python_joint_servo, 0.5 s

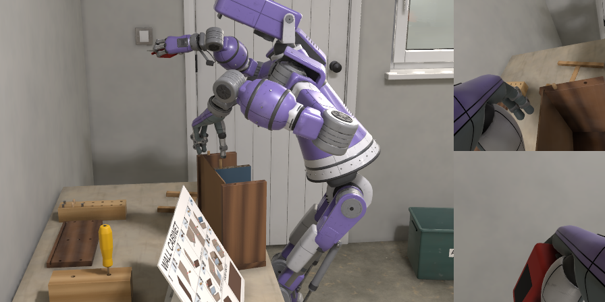R joints 69 59 -21 130 23 -76 -20, 557 -324 453, 67 -66 -34, 73 66 16, 33, tips -4 21 121, 21 65 124, 4 74 126, -16 67 122. L joints 141 125 -97 136 106 -81 -21, 253 361 287, -7 -2 -100, -81 59 5, 71, tips 15 -4 125, 24 -89 126, 6 -90 125, -10 -40 66. Torso joints 448. Base. Camera -37 1981 791, 15 -94 -29, -99 -15 -1
right.servo_j([1.205, 1.027, -0.371, 2.264, 0.407, -1.322, -0.350])
right.gripper.move(0.033)
right.move_thumb(-0.004, 0.021, 0.121)
right.move_index(0.021, 0.065, 0.124)
right.move_middle(0.004, 0.074, 0.126)
right.move_ring(-0.016, 0.067, 0.122)
left.servo_j([2.463, 2.180, -1.698, 2.371, 1.852, -1.412, -0.369])
left.gripper.move(0.071)
left.move_thumb(0.015, -0.004, 0.125)
left.move_index(0.024, -0.089, 0.126)
left.move_middle(0.006, -0.090, 0.125)
left.move_ring(-0.010, -0.040, 0.066)
torso.move(0.448)
base.move(0.000, 0.000, 0.000)

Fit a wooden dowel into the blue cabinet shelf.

right.servo_j([1.207, 1.027, -0.371, 2.264, 0.409, -1.324, -0.350])
right.gripper.move(0.018)
right.move_thumb(0.010, 0.069, 0.101)
right.move_index(0.020, 0.040, 0.113)
right.move_middle(0.005, 0.056, 0.120)
right.move_ring(-0.013, 0.061, 0.121)
left.servo_j([2.457, 2.152, -1.711, 2.377, 1.839, -1.383, -0.341])
left.gripper.move(0.070)
left.move_middle(0.006, -0.089, 0.126)
